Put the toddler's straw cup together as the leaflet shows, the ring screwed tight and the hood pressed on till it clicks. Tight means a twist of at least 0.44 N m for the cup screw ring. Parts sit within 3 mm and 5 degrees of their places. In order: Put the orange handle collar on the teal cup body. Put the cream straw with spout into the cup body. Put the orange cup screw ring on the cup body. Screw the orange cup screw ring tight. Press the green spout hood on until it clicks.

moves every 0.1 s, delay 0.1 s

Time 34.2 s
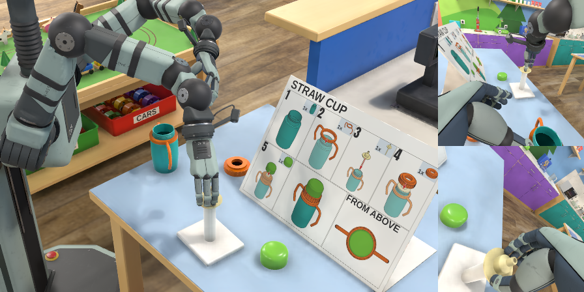C535 R491690484500600500515500401031t513517604i518561605m504561605r490561602e421621529 L478675562438557447433496574080t512508604i518413605m503413605r490413602e447657664

Rt500504500i500496500m500495500r500494500
Rt500504500i500496500m500495500r500494500
Rt500504500i500496500m500495500r500494500
Rt500504500i500496500m500495500r500494500
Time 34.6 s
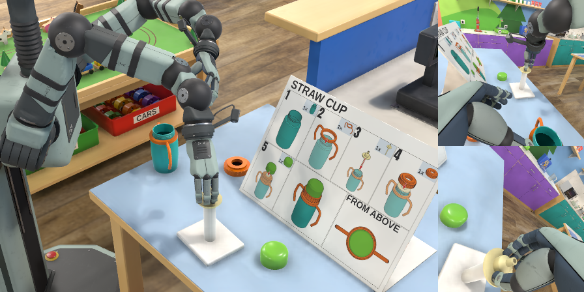C535 R491690484500600500515500401021t513521605i518556605m504555605r490553603e421621529 L478675562438557447433496574080t512508604i518413605m503413605r490413602e447657664

Rt500499500i500501500m500495500r500494500
Rt500504499i500499499m500500499r500499500
Rt501509498i500496499m500500499
Rt501510498
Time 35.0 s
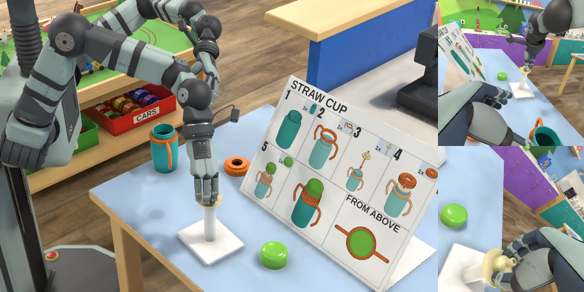C535 R491690484500600500515500401020t513522604i518556605m503554605r490550603e421621529 L478675562438557447433496574080t512508604i518413605m503413605r490413602e447657664

Rt500508498m500498499
Ri499494499m500497499r500499500
Rm500496499
hold
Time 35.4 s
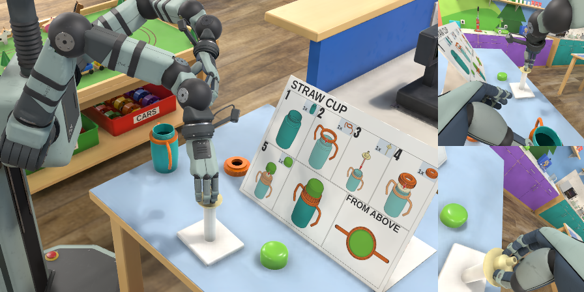C535 R491690484500600500515500401019t513523604i517556605m503554605r490549603e421621529 L478675562438557447433496574080t512508604i518413605m503413605r490413602e447657664

Rt501508498m500497499
hold
R499498500t501509498 L499498500
R499494500i500494498e502495499 L499494500e502498498
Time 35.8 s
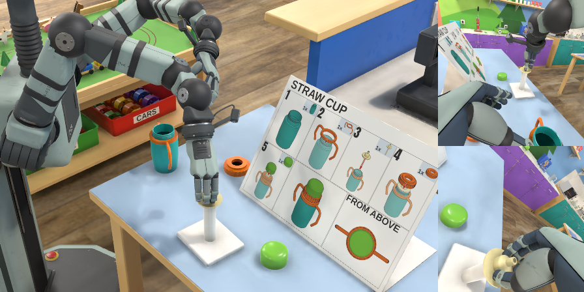C535 R491689484500600500515500401018t513523604i517555605m503554605r490549603e421621529 L479675562438557447433496574080t512508604i518413605m503413605r490413602e447657664

R498488500t500509498e502489499 L499488500e503491499
R498482500e502483499 L498482500e502484499
R498477500e502481500 L498477500e501479498
R499472500t501510497e501480501 L498473500e500476498
